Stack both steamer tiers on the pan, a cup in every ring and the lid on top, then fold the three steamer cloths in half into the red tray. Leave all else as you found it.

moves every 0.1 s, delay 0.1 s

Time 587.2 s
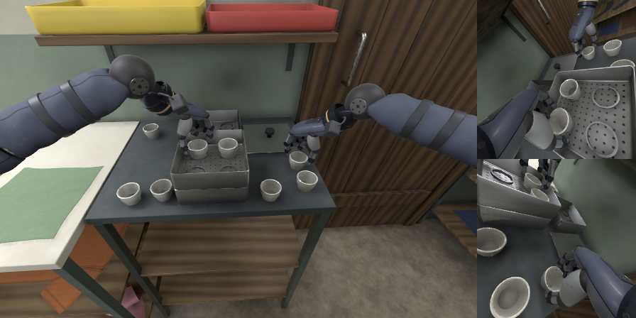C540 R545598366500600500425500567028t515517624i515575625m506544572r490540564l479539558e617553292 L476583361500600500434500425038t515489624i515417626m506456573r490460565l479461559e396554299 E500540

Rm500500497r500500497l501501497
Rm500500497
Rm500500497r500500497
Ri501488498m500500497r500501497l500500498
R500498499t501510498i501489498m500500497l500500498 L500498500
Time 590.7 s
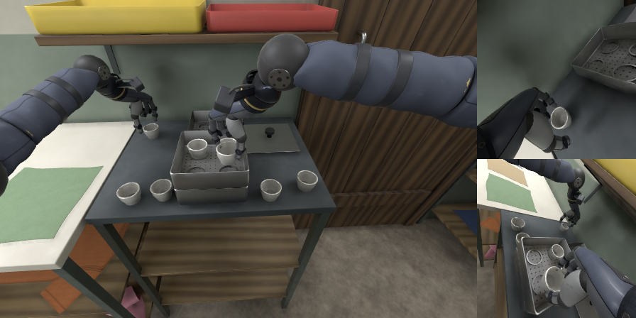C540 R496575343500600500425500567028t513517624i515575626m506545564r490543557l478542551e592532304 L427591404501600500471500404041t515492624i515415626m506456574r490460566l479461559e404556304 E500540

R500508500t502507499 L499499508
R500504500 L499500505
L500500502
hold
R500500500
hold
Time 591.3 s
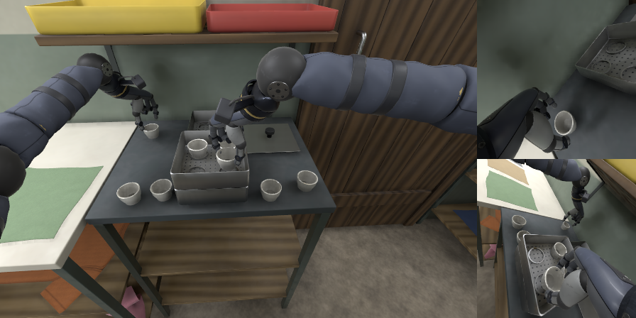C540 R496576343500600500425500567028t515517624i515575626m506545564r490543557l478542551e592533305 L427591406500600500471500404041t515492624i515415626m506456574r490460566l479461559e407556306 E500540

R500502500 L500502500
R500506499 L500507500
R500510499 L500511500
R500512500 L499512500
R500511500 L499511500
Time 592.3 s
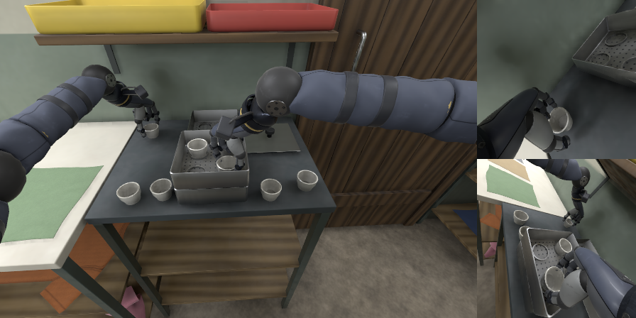C540 R496583342500600500425500567028t515517624i515575626m506545564r490543557l478542551e592536305 L427597406500600500471500404041t515492624i515415626m506456574r490460566l479461559e406558305 E500540

Rt500506499i501494499 Lt500496500i500503500
Rt500502500i500498500 Lt500495500
Rt500499500i500501500 Li500503500
Rt500498500i500502500 Lt500496500i500504500
Rt500497500i500503500 Lt500497500i500504500
Rt500496500i500504500 Lt500497500i500505500
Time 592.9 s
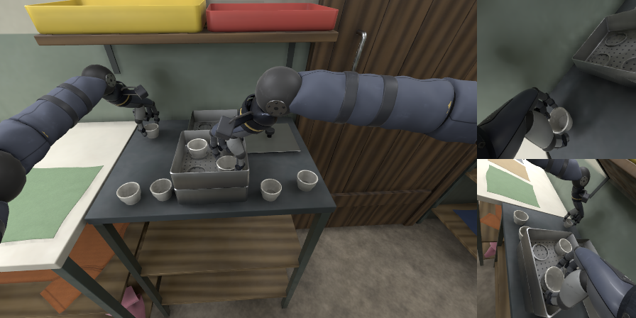C540 R496583342500600500425500567032t514515624i515577626m506545564r490543557l478542551e592536305 L427597406500600500471500404033t515486624i515420626m506456574r490460566l479461559e406558305 E500540

Rt500495500i500507500m500499504r500500502l500499501 Lt500497500i500505500
Rt500497500i500505500m500499507r501497504l501498505 Lt500496500i500506500
Rt501499500m500499507r500497504l500499504 Lt501500500i500502500
Rm500500506r500499503l500499503 Lt501496499i501505499m500500499r500500499
Rr500500502l500500502 Lt501491499i501509498m500500497r500500497l500500498
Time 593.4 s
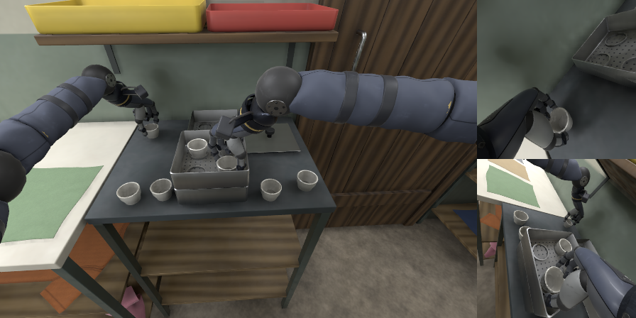C540 R496583342500600500425500567038t515511624i515583626m506544572r490540562l478540556e592536305 L427597406500600500471500404030t515485624i515423626m506456574r490460566l479461559e406558305 E500540

Rr500500502 Lt500488499i501511498l501500497
Rm500500501r500500502 Lt500488499m500500497r500500497
Rr500500502l500500502 Lt500487498i501511498m500500497r500500497l501499497
Rr500500502 Lm500500497r500500497
Rr500500502 Lm500500497r500500497l500500498
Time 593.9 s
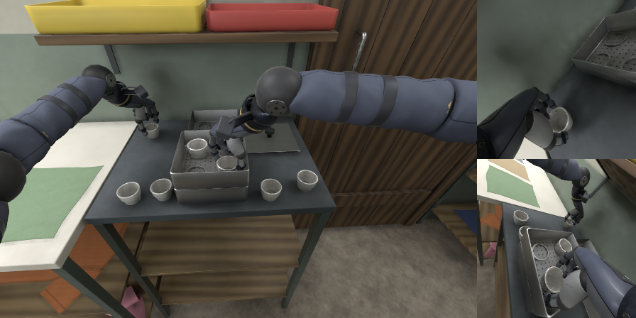C540 R496583342500600500425500567038t515511624i515583626m506544574r490540565l478540558e592536305 L427598406500600500471500404028t515483624i515425625m506456569r490460561l479460555e406558305 E500540

Rl501500501 Li501512498m500500497r500500497l500500498
Lt501489499i501511499m500500497l500500498
R500496500l501499501e499494499 L501497499t501491499i501510499m500500497r500499497l500499498
R500490500 L501495498m500500497
R500485499 L501492497t501492499i501509499m500499498l500499499
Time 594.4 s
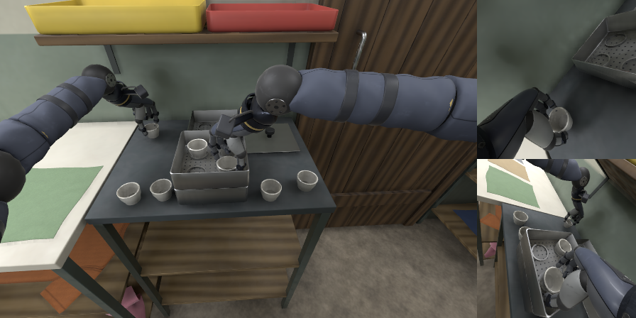C540 R496581343500600500425500567038t515511624i515583626m506544574r490540566l479539560e592534305 L427597406500600500471500404028t515483624i515424625m506456564r490459557l479460552e406558305 E500540

R501482500500499500500t500499500 L502491494m500499498r500499499l500499499
R507480504502497500500 L504489486i501508499m500499499r499498499
R513480507504495500500t500498500i501502500 L505488477500501500500
R520484511506493500500 L508489471500503500500t501493499m500500501
R525488515507491500500t500498500i500502500 L509490468500504500500
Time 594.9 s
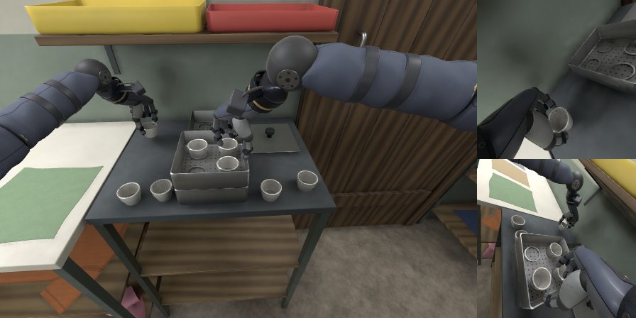C540 R501571346500600506421496561040t515509624i515584626m506544574r490540566l479539560e596533303 L430591396500600501469501405029t515483624i515424626m506455563r490458556l478459551e396557299 E500540

R525493517508490500500 L510491467499505500500
R521496516508490499500 L511490468499505500500r500500501
R517498514508491499500 L511486470499506500500l500500501
R513498513507493499500e509504495 L512483471499506499500e487492487
R512499512507493499500e507503496 L513481472499507499500
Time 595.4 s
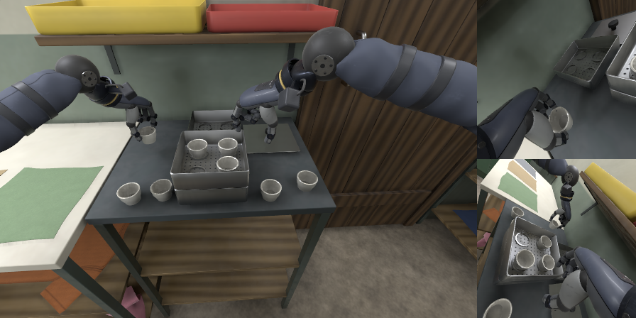C540 R512568355499598520411490545041t515508624i515585626m506544574r490540566l479539560e604537299 L436584379500600501460500408029t515484624i515424625m506455564r490458557l478459552e386555290 E500540

R511498511507493499500 L513480473499507500500
R510499511507494499500 L515479475500507500500
R510499511507494498500 L515480475499507500500
R509500511507494498500 L516480475499508500500
R508500511507494498500 L518481476500508500500
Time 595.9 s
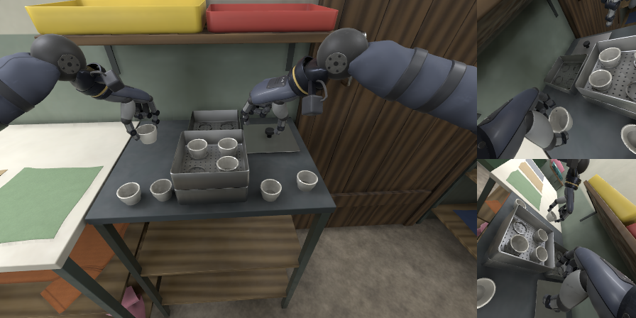C540 R518568362498594534406487531041t515508624i515585626m506544574r490540566l479539560e607540298 L445572363500600500446500416029t515484624i515424625m506455564r490458557l478459552e383551286 E500540

R507500512507494498500 L520485476500507500500
R506500512508493498500 L522488475499506499500
R505501511508493498500 L524492476499505499500
R504501511507494498500 L527496478500505500500
R504500510506495498500 L529498480500504500500
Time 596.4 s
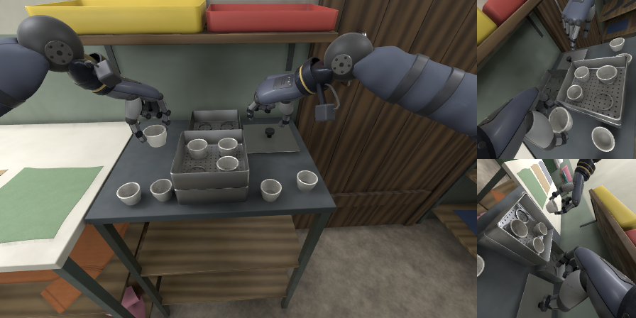C540 R520568369497589546402487518041t515508624i515585626m506544574r490540566l479539560e608544298 L456568352500600500438500421029t515484624i515424625m506455564r490458557l478459552e383550287 E500540

R503501509506496498500 L530498482499504500500e508493508
R503502509507496497500 L531498483499503500500
R503502509507495497500 L530498485500503500500
R501503509507495497500 L527500488
R500504510508495497500 L522502491500501499500
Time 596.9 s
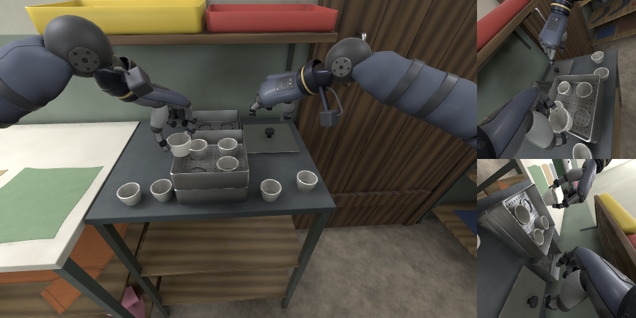C540 R522569374497583556401491508041t515508624i515585626m506544574r490540566l479539560e607546299 L473567343500600500434500425029t515484624i515424625m506455564r490458557l478459552e389547292 E500540

R500503508507495497500 L513510494
R499501505505497498500 L506517497
R499501503503498499500 L502517499
R500502503502498499500 L501514499
R500501502502499499500 L501510500
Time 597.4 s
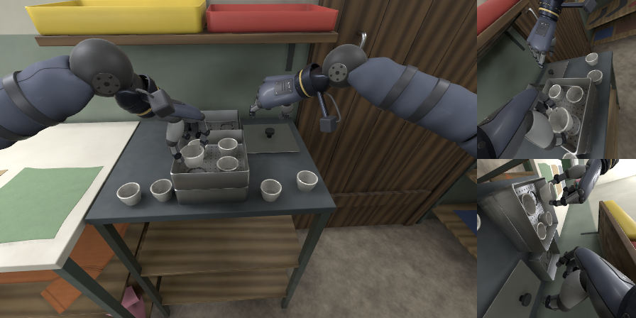C540 R522570377496577563400494501041t515508624i515585626m506544574r490540566l479539560e607548299 L477575341500600500434500425029t515484624i515424625m506455564r490458557l478459552e390550293 E500540

R500500501 L501507500
L500504500
hold
hold
hold
L499503500
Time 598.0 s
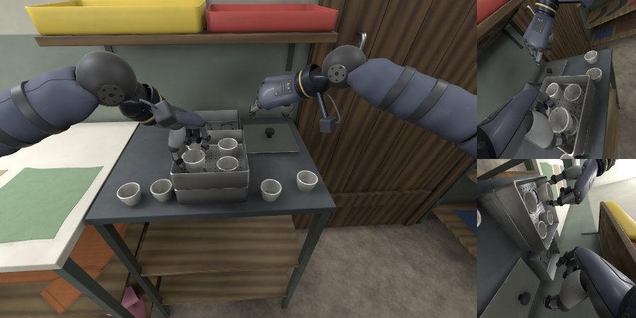C540 R522570378496577564400495501041t515508624i515585626m506544574r490540566l479539560e607548299 L477577341501600500434500425029t515484624i515424625m506455564r490458557l478459552e389551293 E500540

L499508500
L499511499
L500512499
L500509500e499502499
L500507500e498499498
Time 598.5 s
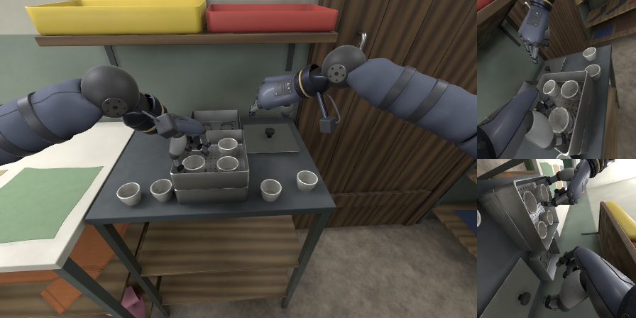C540 R522570378496577564400495501041t515508624i515585626m506544574r490540566l479539560e607548299 L477583341500600500434500425029t515484624i515424625m506455564r490458557l478459552e388554292 E500540

Re501498499 Le499499498
hold
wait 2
Lt500496500i500504500
Lt499500500i500501500
L500500500t500502500i500499500
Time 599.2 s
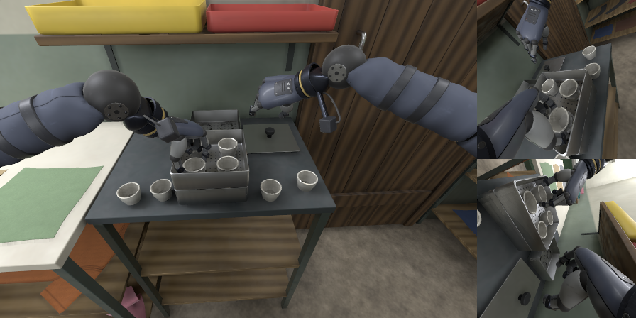C540 R522570378496577564400495501041t515508624i515585626m506544574r490540566l479539560e607547299 L477583341501600500434500425030t515484624i515424626m506455564r490458557l478459552e388553292 E500540

Lt500503500i500497500
Lt500504500i500496500
Lt500505500i500494500m500501503r500500502l500500502
Lt500503500m500501505r500500503l501501504
Lm500501507r500500504l500500503
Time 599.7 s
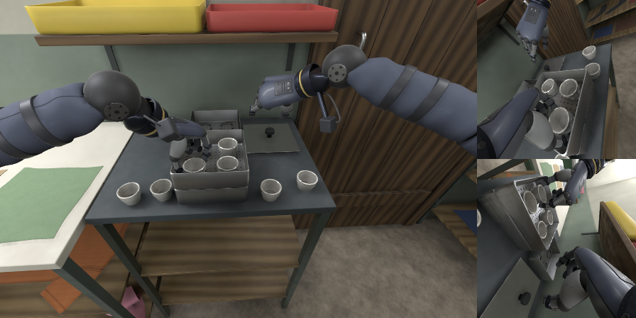C540 R522570378496577564400495501041t515508624i515585626m506544574r490540566l479539560e607547299 L477583341501600500434500425038t515490624i515418626m506456566r490458559l478459554e388553292 E500540

Lm500500506r500502506l501502504
Lm500500505r500502504
Lr500502503l501501503
Lt500499500m500500502r500500502
Ll500500502
Lr500500501
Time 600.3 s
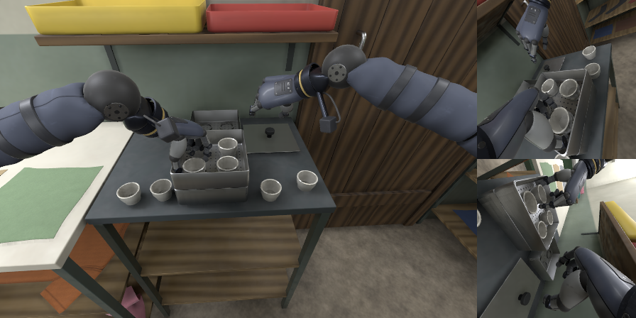C540 R522570378496577564400495501041t515508624i515585626m506544574r490540566l479539560e607547299 L477583341501600500434500425038t515489624i515417626m506456574r490460566l478461560e388553292 E500540

hold
L500497500
L500493500
L500488500
L500483500
L496481501501502501500t500501500i500499500
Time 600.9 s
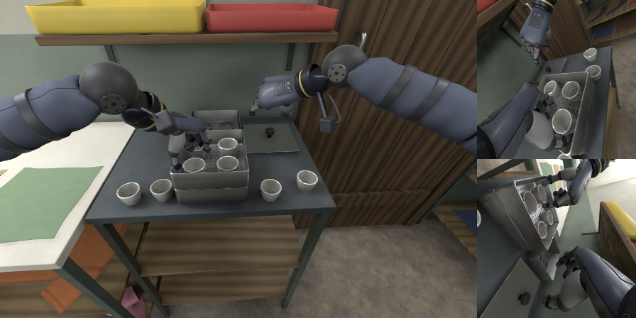C540 R522570378496577564400495501041t515508624i515585626m506544574r490540566l479539560e607547299 L476578341501600500434500425038t515489624i515417626m506456574r490460566l478461560e389551292 E500540

L489480505503504501500
L480482509505507501500t500502500i500498500
L473487512507510501500
L472491515509511501500t500502500
L474494517511512502500
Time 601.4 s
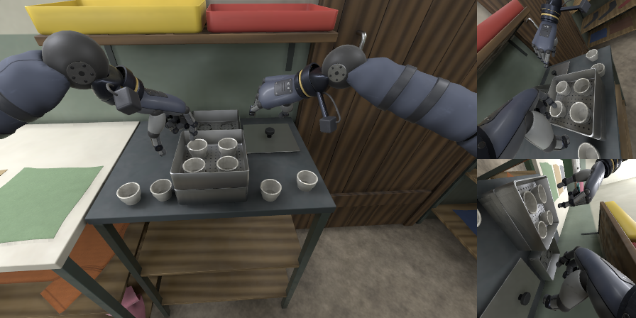C540 R522570378496577564400495501041t515508624i515585626m506544574r490540566l479539560e607547299 L466569347499599511423507436040t515491624i515415626m506456574r490460566l478461560e384551287 E500540

L476496517511512503500
L479498517511512503500
L482498518512512504500
L484499518512511505500
L486500518512511505500
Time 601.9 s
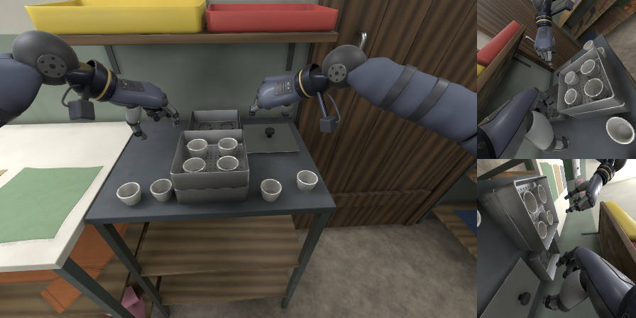C540 R522570378496577564400495501041t515508624i515585626m506544574r490540566l479539560e607547299 L453568359497594535409513460041t515492624i515415626m506456574r490460566l478461560e380554283 E500540

L488501518512510505500e497502496
L490501517512510505500
L491501516511509505500
L493503514510508505500
L495504512509507505500
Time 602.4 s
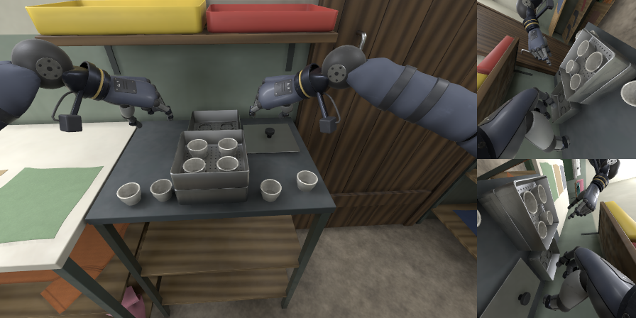C540 R522570378496577564400495501041t515508624i515585626m506544574r490540566l479539560e607547299 L449569369497584554403510479041t515492624i515415626m506456574r490460566l478461560e380556282 E500540

L496504511508506504500
L497503509507505504500
L498502507506504504500
L498502505505502503500
L499501503503501501500
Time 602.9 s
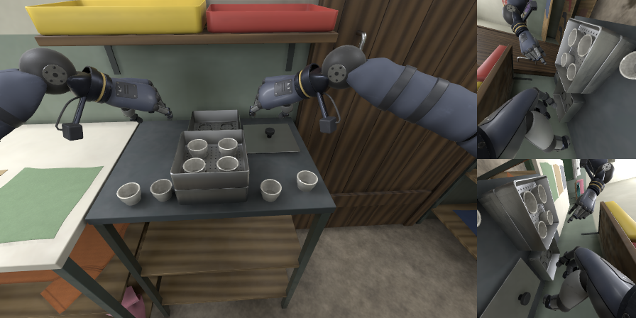C540 R522570378496577564400495501041t515508624i515585626m506544574r490540566l479539560e607547299 L447570373496577564401506487041t515492624i515415626m506456574r490460566l478461560e380558283 E500540

L500500501501501500500
L500500500
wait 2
Lt500501500i500498500m500500501
Lt500505501i501493501m499499512r500500503l501501501
Lt500512500i503487500m498489532r499499525l502503513
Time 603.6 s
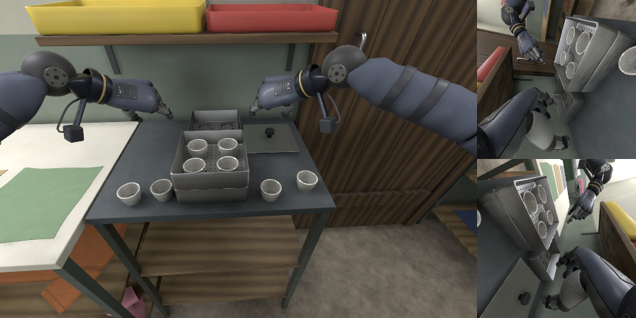C540 R522570378496577564400495501041t515508624i515585626m506544574r490540566l479539560e607547299 L447570373497577564401506488044t515493625i515412626m506457577r490460566l478461560e380559283 E500540

Lt500517499i505486499m498461547r498474551l499491538
Lt500515498i505487498m499441538r496444552l494460547
Lm499448519r499442531l491434529
Lm500475503r500461507l494447508
Lm500490500r501483498l498471494
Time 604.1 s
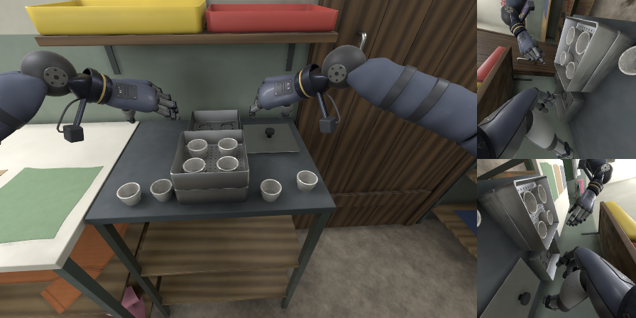C540 R522570378496577564400495501041t515508624i515585626m506544574r490540566l479539560e607547299 L447570373496577564401506487096t515511623i521395624m504397625r488404623l472406607e380559283 E500540

Lm500496500r500489498l500490495
hold
Ri500501500m500500501
Rt500495501i501506500m500500510r500499504
Rt500488501i503511501m499507530r499501523l501497511
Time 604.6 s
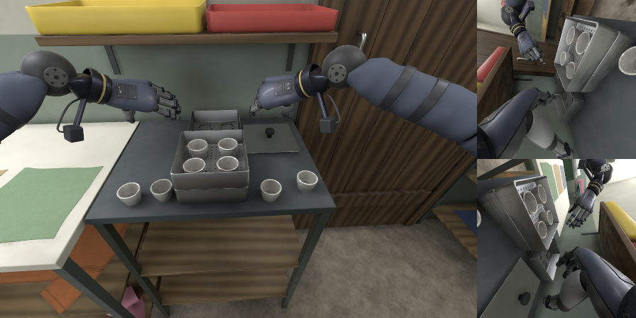C540 R522570378496577564400495501043t515507624i515587626m506543576r490540567l479539560e607547299 L447570373497577564401506488096t515512623i521395624m504394625r488393621l472396603e380559283 E500540

Rt500483499i505517499m498535546r497524549l499507536
Rt500485498i505512499m498555540r495553551l494537548
Ri504509498m499550522r498564532l490565532
Rt500495499i502504499m500527505r500542509l493553511
Rm500515499r502521499l499530495
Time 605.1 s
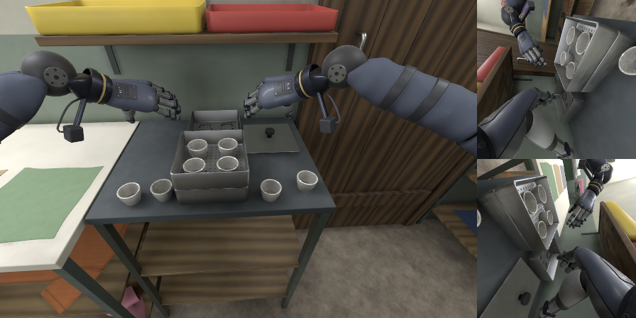C540 R522570378496577564400495501096t515488623i521605624m504598626r487599623l471592608e607547299 L447570373497577564401506488096t515512623i521395624m504394625r488393621l472396603e380559283 E500540

Rm500508499r501508498l501510495
Rl501507496
R499500501501500500500t500505501i500495501m500496500r500497499l500501499 L501500502t500494501i500504501m500505500r500506500l501504502
R497500505 L503500506501500501500
R495501509501499500500t500511501i500489501m500488500r500488500l500495503 L505501509502501501500t500488501i500511501m500512500r500512500l501509504
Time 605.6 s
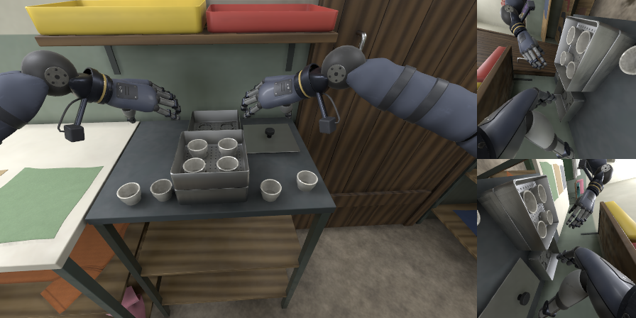C540 R521570379496576565400495501095t515491624i521601625m504602625r488602621l473598606e606547300 L447570375496576564401505487095t515507624i521398625m504397625r488398621l473401605e380559284 E500540

R494502511502499499500t500506501i500497500m500499500r500493500l499499501 L506502511502501501500t500493500i500511500m500512500r500511500l500505502
R493503512502499499500t500513502i500494501m500498500r500494500l499499501 L505502513502501501500t500488500i500511500m500512500r500512500l499509503
R492503512502499499500t500505500i500496500m500495500r500495500l500494502 L506502513t500488500i500510500m500512500r500512500l499506501
R493503512502499500500t500509500i500489500m500488500r500488500l500489503 L506503513502501501500t500487500i500511500m500512500r500512500l499511500
R493503511502499500500t500506499m500488500r500487500 L507504512t500487500i500511500m500512500r500512500
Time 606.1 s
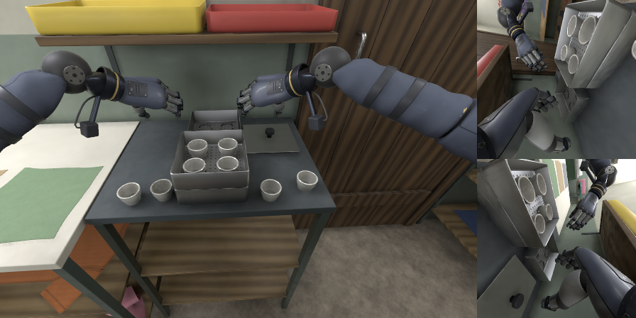C540 R517571385496574567400496498073t515504625i521591626m504592625r488591621l472590608e601549304 L451571382496574567401504490060t515491624i521415626m504416625r488416621l473416611e385560289 E500540

R493504511502499499500t500509499i500491499m500488500r500488500l500487501 L507504512502501501500t500489500i500511500m500512500r500512500
R492504511502499499500t500509500i500490500m500488500r500488500l500488500 L507504512t500490500i500511500m500507500r500505500l500506499
R492504512t500510500i500489500m500488500r500488500l500489500 L506505512501501501500t500491500i500506500m500505500r500505500
R493505512501500499500t500510500i500488500m500488500r500493500l500496500 L506505512t500498500i500506500m500505500r500505500l500506500
R492505511501499499500t500510500i500494500m500495500r500495500l500496500 L507505512501500501500t500497500m500505500l500504500
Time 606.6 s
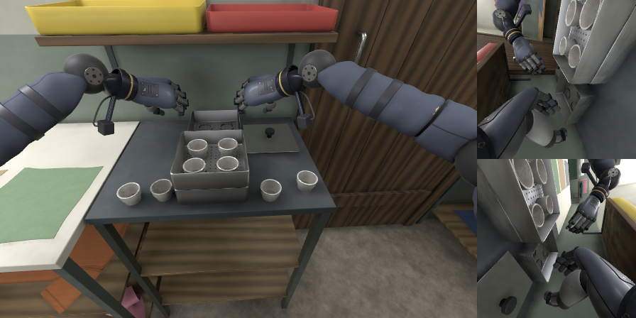C540 R513574392496573569400497497042t515518625i521575626m504574625r488572621l472574609e594550307 L454574388496573569400503491033t515476624i521429626m504428625r488428621l473426609e390561294 E500540

R492505511t500503500i500494500m500495500 L507505512t501495499i500505499m500502499
R492505510501499500500t500503500 L507505511501501501500t500499500i500501500m500502500
R492505510502499499500t500504499i500496499 L507505511t500495499i500504499m500502499e508500506
R491506510t501513497i500493498m500496499 L507505511501501500500t500501500i500499500m500501500e509498508
R491506510t500502500i500499500m500499500e488501504 L507505511501501501500
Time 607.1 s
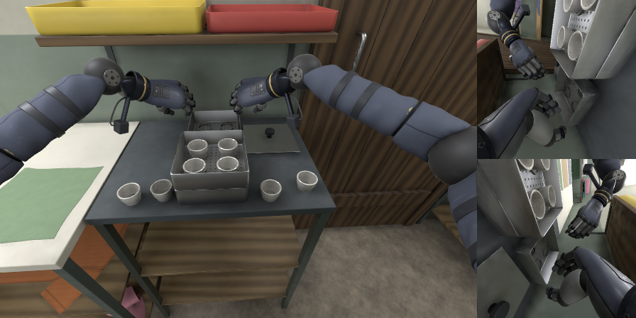C540 R508577398496571570400499495026t515526624i521567625m504568625r488570621l472572609e587552310 L458577395496572570400502493025t515473624i521434625m504432625r488431621l472429609e395561298 E500540

R492507510t500505499i500497500m500498500 L507507510
R492507509501499499500t499495501i500503501m500502500 L506508510
R493510508m500501500 L506510510501501500500
R494510509 L505509509
R495511508 L504511507
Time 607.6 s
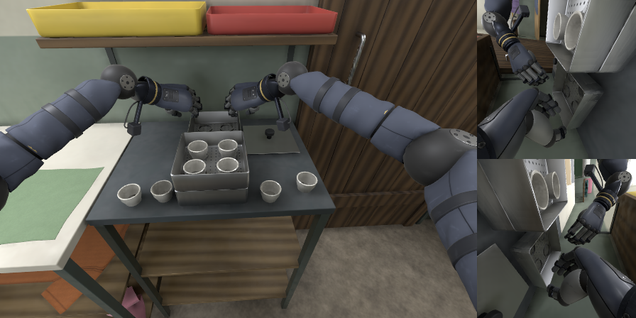C540 R504583403496571570400500494027t515526624i521568625m504568625r488570621l472572609e580555313 L462582401496571570400501494028t515474624i521432625m504432625r488431621l472429609e400563302 E500540

R498512505i500501500 L501512506500500501500
R499512503 L500512504
R500510502 L501510502
R500506501 L500506501
hold
